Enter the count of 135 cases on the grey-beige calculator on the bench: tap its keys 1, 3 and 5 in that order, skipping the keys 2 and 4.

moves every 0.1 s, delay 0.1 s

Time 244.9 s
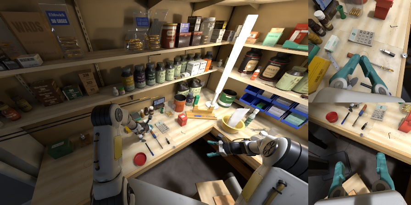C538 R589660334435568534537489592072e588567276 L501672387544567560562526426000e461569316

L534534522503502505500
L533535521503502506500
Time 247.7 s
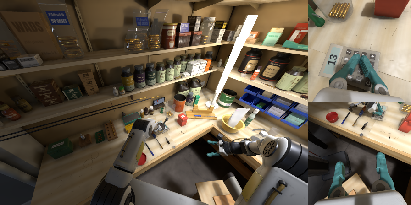C538 R589660334435568534537489592072e588566276 L530702412539569561555535425000e489608332

L484489503e484491503
L476496504e479499506
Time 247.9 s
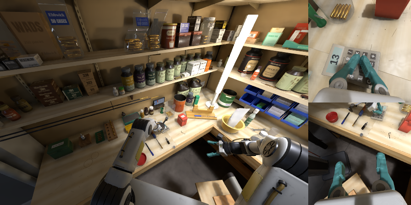C538 R589661334435568534537490592072e587567276 L528700413539569561555536425000e486606332

L481503502e485504504
L492507500e494509503
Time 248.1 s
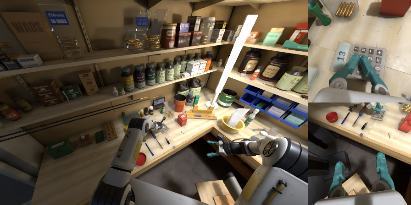C538 R589660334435568534537489592072e588566276 L524700413539569561555535425000e483606333

L499508499e499509501
L500506499e500508501
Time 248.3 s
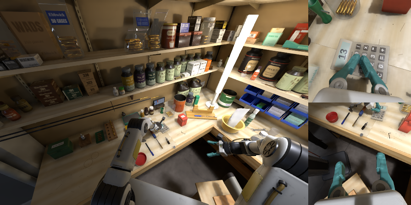C538 R589660334435568534537489592072e588566276 L523702413539569561555535425000e483608333

L500494499e500498500
L500486499e498490499
